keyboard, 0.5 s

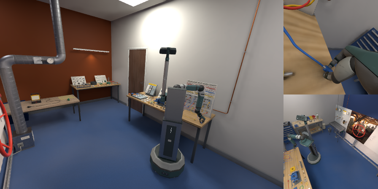R 1007 915 1685, -1 100 7, 99 2 -10, 3, tips 16 33 124, 16 59 126, 7 44 64. Base. Camera 1711, 2 28 96, 100 -5 0

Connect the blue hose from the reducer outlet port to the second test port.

> d4 r1 w10 k9 q14 x3 middle 0 1 -1
